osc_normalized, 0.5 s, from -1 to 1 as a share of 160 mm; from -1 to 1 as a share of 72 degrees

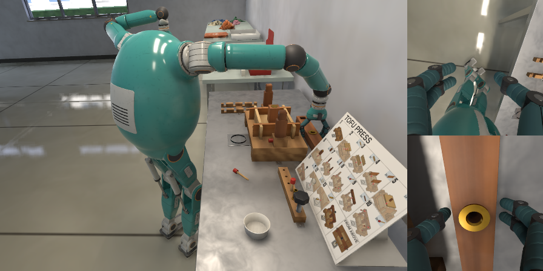R 459 -541 770, 1 1 -100, 65 -76 0, 72, tips 0 -45 146, 12 44 147, -12 44 147. L 310 330 1068, 1 0 -100, 71 -70 0, 56, tips 0 37 146, 12 -36 147, -12 -36 146. Base. Camera -663 -904 1418, 61 61 -51, 68 -73 -5

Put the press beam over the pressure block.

[0.000, 0.000, 0.000, 0.000, 0.000, 0.000, 0.44, 0.000, 0.206, -0.047, 0.000, -0.169, -0.033, 0.000, -0.171, -0.033, 0.000, 0.000, 0.000, 0.000, 0.000, 0.000, 0.11, 0.000, 0.000, 0.000, 0.000, 0.000, 0.000, 0.000, 0.000, 0.000, 0.000, 0.000, 0.000]
